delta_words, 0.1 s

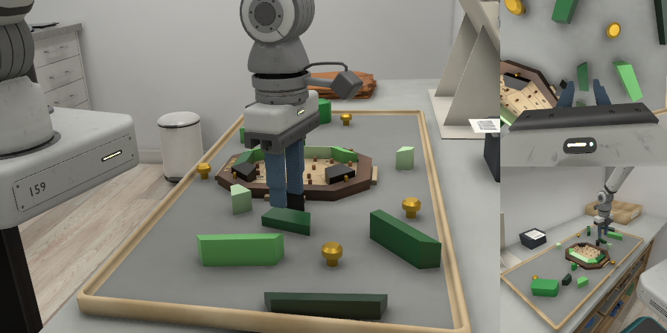R 29 272 621, 0 100 0, -52 0 -85, 36. Camera 340, -2 35 93, 100 7 0

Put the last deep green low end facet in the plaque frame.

R right 1 down 21 near 1
